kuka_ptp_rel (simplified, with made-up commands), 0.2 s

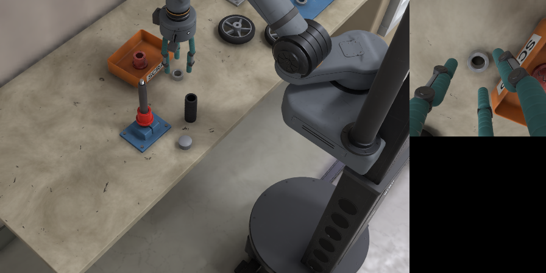R joints -53 52 48 106 -7 31 7, 526 132 840, 0 0 -100, 25 97 0, 58. Torso joints 785. Base. Camera -220 959 2064, 35 -46 -82, -76 -65 4

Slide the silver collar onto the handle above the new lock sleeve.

PTP_REL {A1 0.04, A2 -0.01, A3 0.78, A4 -0.21, A5 0.16, A6 -0.66, A7 0.16}
